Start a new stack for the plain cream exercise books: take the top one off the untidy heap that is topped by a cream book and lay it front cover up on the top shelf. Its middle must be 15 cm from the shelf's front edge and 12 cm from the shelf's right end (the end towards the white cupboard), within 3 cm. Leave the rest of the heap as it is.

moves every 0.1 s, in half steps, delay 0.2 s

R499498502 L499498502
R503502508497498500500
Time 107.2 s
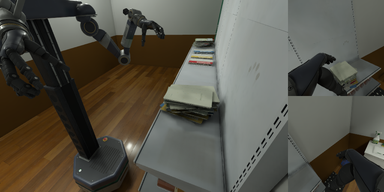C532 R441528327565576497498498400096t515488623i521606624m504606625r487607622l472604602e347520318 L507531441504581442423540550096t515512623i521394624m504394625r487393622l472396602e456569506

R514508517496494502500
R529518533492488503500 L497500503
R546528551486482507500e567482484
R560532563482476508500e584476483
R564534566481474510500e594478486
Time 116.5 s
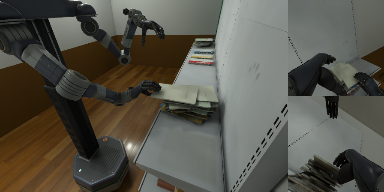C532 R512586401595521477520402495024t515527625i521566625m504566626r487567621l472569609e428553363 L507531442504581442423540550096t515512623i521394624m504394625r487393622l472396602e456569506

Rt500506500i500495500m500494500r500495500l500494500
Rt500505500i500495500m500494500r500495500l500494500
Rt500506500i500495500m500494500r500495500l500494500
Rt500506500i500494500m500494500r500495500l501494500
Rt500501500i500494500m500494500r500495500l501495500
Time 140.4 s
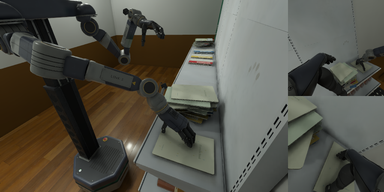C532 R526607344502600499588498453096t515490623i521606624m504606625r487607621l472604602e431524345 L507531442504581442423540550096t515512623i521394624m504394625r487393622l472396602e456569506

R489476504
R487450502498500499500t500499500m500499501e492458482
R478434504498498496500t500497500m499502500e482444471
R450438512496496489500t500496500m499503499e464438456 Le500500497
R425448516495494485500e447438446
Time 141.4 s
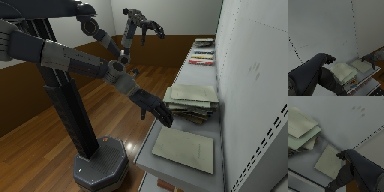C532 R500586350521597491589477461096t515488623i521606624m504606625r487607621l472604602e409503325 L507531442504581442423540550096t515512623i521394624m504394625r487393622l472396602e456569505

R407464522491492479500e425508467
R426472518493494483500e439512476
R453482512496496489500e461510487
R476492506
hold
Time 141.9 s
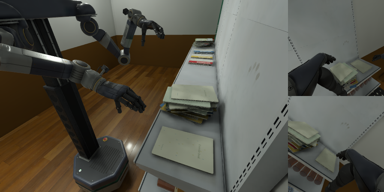C532 R480577354538592487586460468096t515488623i521606624m504606625r487607621l472604602e392505318 L506531442504581442423540550096t515512623i521394624m504394625r487393622l472396602e456569505

R499502502
hold
hold
hold
hold
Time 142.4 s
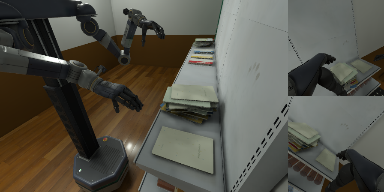C532 R479577355539591487586459469096t515488623i521606624m504606625r487607621l472604602e390505317 L507531442504581442423540550096t515512623i521394624m504394625r487393622l472396602e456569505

R497500500
hold
hold
hold
hold
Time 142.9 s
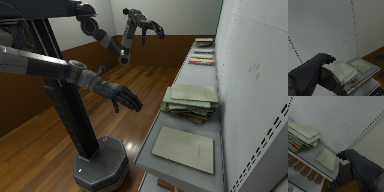C532 R478577355539591487586459469096t515488623i521606624m504606625r487607621l472604602e389505317 L507531442504581442423540550096t515512623i521394624m504394625r487393622l472396602e456569505

hold
hold
hold
hold
hold
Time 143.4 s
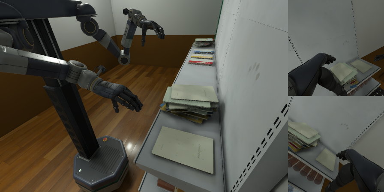C532 R478577355539591487586459469096t515488623i521606624m504606625r487607621l472604602e389505317 L507531442504581442423540550096t515512623i521394624m504394625r487393622l472396602e456569505

done
